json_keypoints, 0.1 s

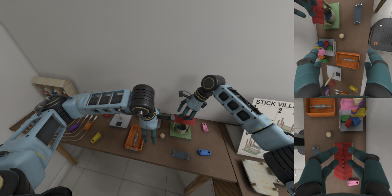R 564 -39 153, -3 35 -93, 100 9 0, 23, tips 19 -20 131, 19 19 131, -19 20 131, -19 -19 131. L 418 88 191, 32 -8 -95, -95 -9 -31, 112, tips 19 66 131, 19 -66 131, -19 -66 131, -19 65 131. Base. Camera 135 26 603, 72 23 -65, 30 -95 0
{"right": {"points": [568.4, -81.8, 265.0, 542.9, -41.2, 152.9, 585.6, -37.5, 152.7], "thumb": [18.6, -19.7, 131.2], "index": [18.6, 19.4, 131.1], "middle": [-18.6, 19.9, 131.3], "ring": [-18.6, -19.4, 131.2]}, "left": {"points": [379.7, 97.5, 304.4, 355.3, 82.2, 170.6, 480.0, 93.4, 211.3], "thumb": [18.6, 66.2, 131.0], "index": [18.6, -66.2, 131.0], "middle": [-18.6, -66.0, 131.1], "ring": [-18.6, 65.4, 131.2]}, "base": [0.0, 0.0, 0.000]}

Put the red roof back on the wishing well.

{"right": {"points": [567.8, -82.1, 268.3, 541.7, -41.6, 156.2, 585.6, -37.8, 156.0], "thumb": [18.6, -19.5, 131.4], "index": [18.6, 19.6, 131.1], "middle": [-18.6, 20.2, 131.2], "ring": [-18.6, -19.9, 131.2]}, "left": {"points": [379.7, 97.5, 304.4, 355.3, 82.3, 170.6, 480.0, 93.5, 211.3], "thumb": [18.6, 66.3, 131.0], "index": [18.6, -65.5, 131.2], "middle": [-18.6, -65.9, 131.2], "ring": [-18.6, 65.5, 131.4]}, "base": [0.0, -0.1, 0.000]}
